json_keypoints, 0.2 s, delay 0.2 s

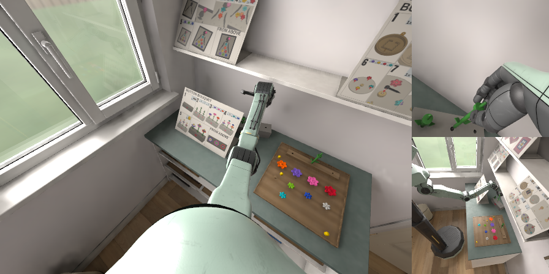R 830 -330 1026, 10 -6 -99, 81 -57 12, 13, tips 21 40 148, 28 73 150, 6 71 149, -13 48 80. Base. Camera 107 -1 1618, 64 0 -77, 0 -100 0
{"arm": {"points": [817.1, -321.9, 1145.3, 816.0, -320.1, 1024.1, 843.1, -339.1, 1028.2], "thumb": [20.6, 39.7, 148.3], "index": [28.0, 73.3, 149.9], "middle": [6.1, 71.0, 149.3], "ring": [-13.4, 48.4, 79.7]}, "base": [0.0, 0.0, 0.000]}

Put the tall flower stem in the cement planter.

{"arm": {"points": [815.3, -320.6, 1130.6, 821.0, -323.2, 1010.4, 837.0, -335.0, 1013.0], "thumb": [20.1, 50.8, 145.1], "index": [27.7, 69.8, 149.0], "middle": [6.4, 64.9, 146.6], "ring": [-13.5, 48.2, 80.2]}}
